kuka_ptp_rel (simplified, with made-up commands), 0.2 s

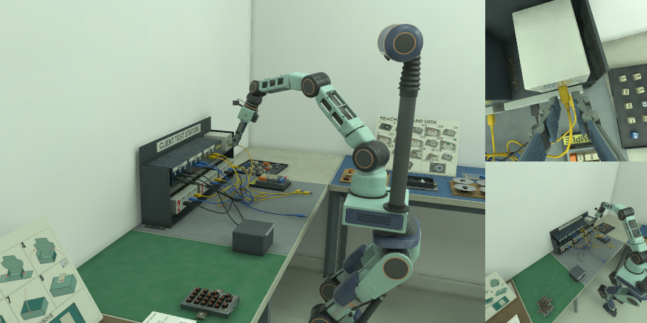R joints 23 43 -11 62 22 58 -40, 677 -292 1000, 38 2 -92, 3 -100 -1, 23. Torso joints 294. Base. Camera -86 1823 1536, 31 -91 -27, -94 -33 2

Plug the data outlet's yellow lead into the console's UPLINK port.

PTP_REL {A1 0.21, A2 -1.51, A3 -0.01, A4 1.45, A5 -0.09, A6 0.12, A7 -0.37}
